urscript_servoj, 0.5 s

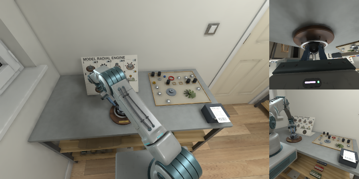R joints -33 66 -1 64 -12 93 -14, 514 233 75, -44 -55 -71, 78 -63 1, 28. Torso joints 518. Base. Head -5 48. Camera 2 144 768, 67 -6 -74, -9 -100 0
servoj([-0.5841, 1.1521, -0.0224, 1.1109, -0.2104, 1.6276, -0.2463])
rq_move(189)
set_torso([0.518])
set_base([0.000, 0.000, 0.0000])
set_head([-0.0863, 0.8367])

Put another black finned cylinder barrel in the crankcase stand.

servoj([-0.5839, 1.1791, -0.0216, 1.0979, -0.2103, 1.6142, -0.2426])
rq_move(254)
set_base([0.000, 0.000, -0.0004])
